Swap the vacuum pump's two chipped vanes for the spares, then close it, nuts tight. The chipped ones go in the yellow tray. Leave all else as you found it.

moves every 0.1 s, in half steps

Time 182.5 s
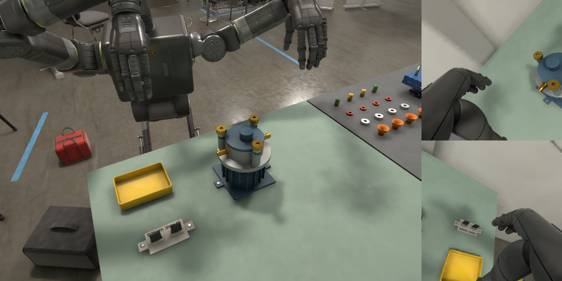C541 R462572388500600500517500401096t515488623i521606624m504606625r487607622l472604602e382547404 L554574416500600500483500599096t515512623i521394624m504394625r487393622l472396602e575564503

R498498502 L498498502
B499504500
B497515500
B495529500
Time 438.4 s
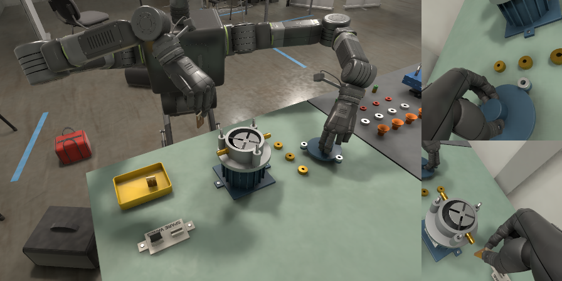C541 R492594387500600500579499439000t515539625i517555626m506545563r490542556l478542551e396567408 L586643406500600500555500584028t515475624i524432625m506432625r490457556l478458551e611589501

R391498476500514502500
R391498476502514502500
R389496476500516500500
R389496474500516500500e420514541
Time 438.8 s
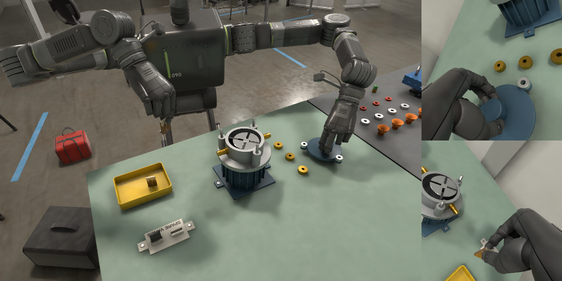C541 R468594381501600500571499430000t515539625i517555626m506545563r490542556l478542551e379571414 L586643406500600500555500584028t515475624i524432625m506432625r490457556l478458551e611589501

R389498474500516502500t502510497r500501500
R391500476500516502500
R399516478500514500500
R411542481500512500500
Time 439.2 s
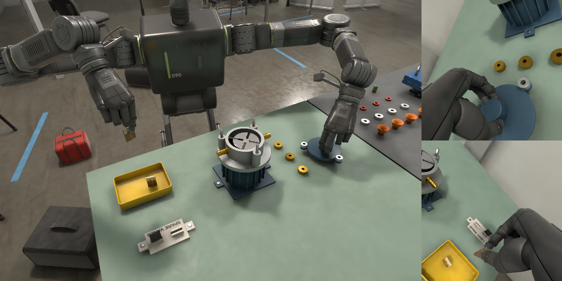C541 R447596377500600500564500423000t516540625i517555626m506545563r490543556l478542551e365575423 L586643406500600500555500584028t515475624i524432625m506432625r490457556l478458551e611590501

R437572486500508500500
R468594493
R488608500e475538519
R498608502
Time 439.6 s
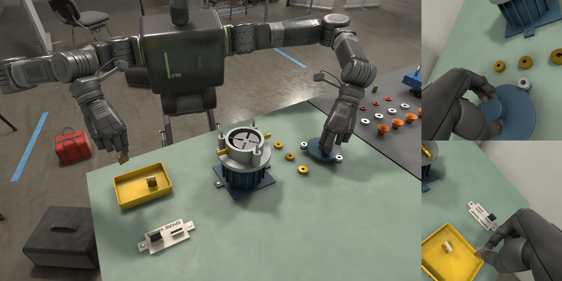C541 R441616375500600500562500421000t516540625i517555626m506545563r490543556l478542551e358584428 L586643406500600500555500584028t515475624i524432625m506432625r490457556l478458551e611590501

R498602502
R500590502
R498566502500500500500
R498532502
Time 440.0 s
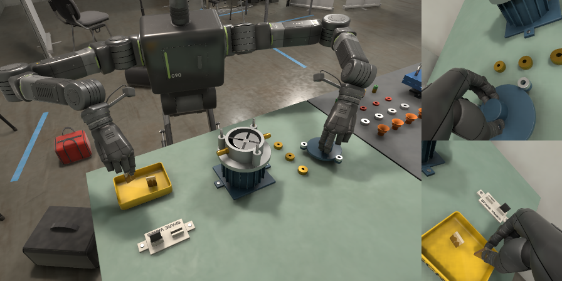C541 R441631375500600500562500421000t516540625i517555626m506545563r490543556l478542551e356590430 L586643406500600500555500584028t515475624i524432625m506432625r490457556l478458551e611590501

R498506502
hold
hold
R498526502
R500552502
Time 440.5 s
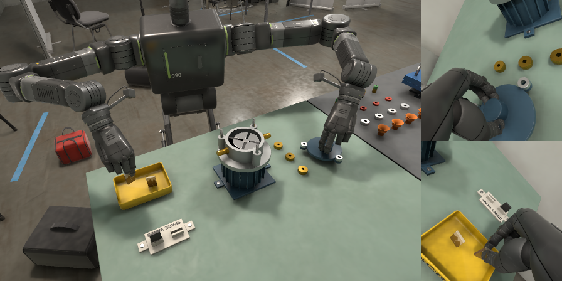C541 R441633375500600500562500421000t516540625i517555626m506545563r490543556l478542551e356591430 L586643406500600500555500584028t515475624i524432625m506432625r490457556l478458551e611590501

R500558502
R498540500
R498520502
hold
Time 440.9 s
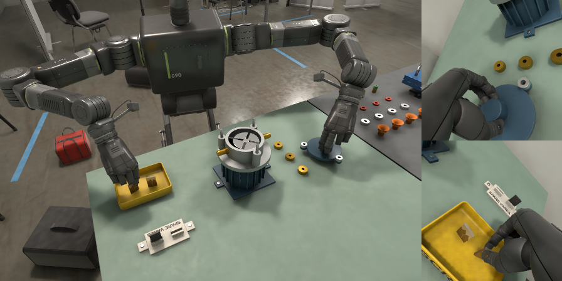C541 R441643375500600500562500421000t516540625i517555626m506545563r490543556l478542551e356594430 L586643406500600500555500584028t515475624i524432625m506432625r490457556l478458551e611590501

hold
hold
Rt502507498i501493498
Rt501502499i500497499
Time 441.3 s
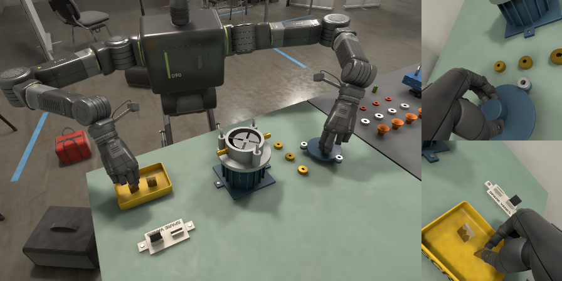C541 R442643375500600500562500421000t516539625i517555626m506545563r490543556l478542551e356594430 L586643406500600500555500584028t515475624i524432625m506432625r490457556l478458551e611590501

Rt500499500i500501500
Rt500499500i500501500
Rt500499500i500502500
Rt500498500i500502500
